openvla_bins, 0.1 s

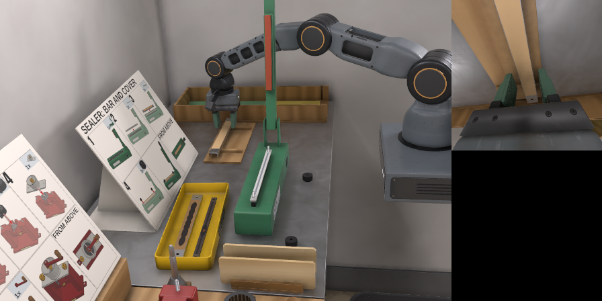R -1 -87 1765, 9 91 41, -98 -1 22, 42. Base. Camera 1559, -8 -90 -42

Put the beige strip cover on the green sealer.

128 131 129 128 128 128 112 128 128 128
